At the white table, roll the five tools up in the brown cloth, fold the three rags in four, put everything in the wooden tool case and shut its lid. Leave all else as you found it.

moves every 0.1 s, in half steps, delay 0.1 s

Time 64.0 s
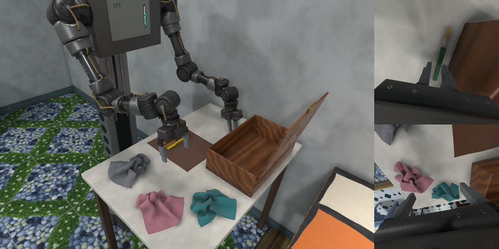C535 R494658424515598485569500572110e422628470 L571696516520596480572472436025e505634579

L508508493
L506508495497500498500
L506508492
L505508494500500497500
L504508495
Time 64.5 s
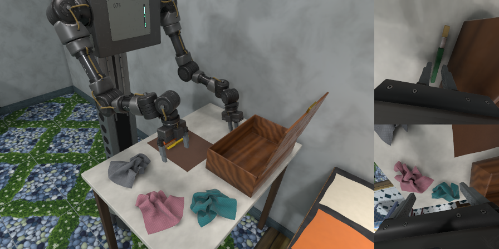C535 R494658424515598485569500572110e422628470 L573698515522595479571470437025e506633579

L502508497
L502508497
L501510498
L503510500
L503510500
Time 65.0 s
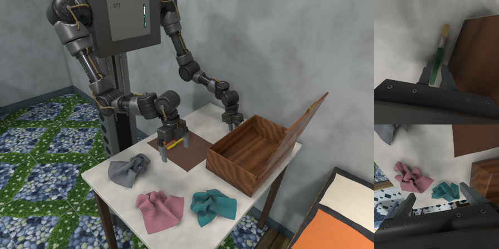C535 R494658424515598485569500572110e422628470 L573700514523595479571469437025e507633579

L501508498
L500506500
L500504500
L500502500
L500500500
hold
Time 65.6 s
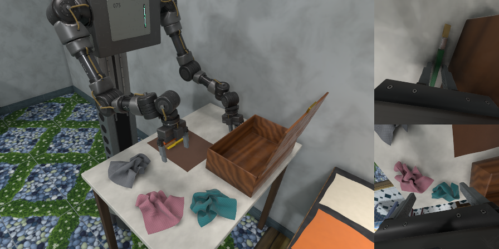C535 R494658424515598485569500572110e422628470 L574702514523595479571469437025e508632578

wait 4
L500500500500500500491
L500500500500500500475
L500502500
hold
hold
hold
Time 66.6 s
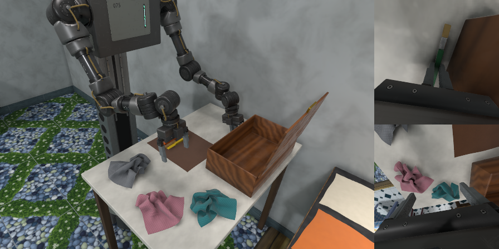C535 R493658424515598485569500572110e422628470 L574701514523595479571469437012e508632578

hold
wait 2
L493496502499500502500
L488486506
L484474508500500503500
L483468509
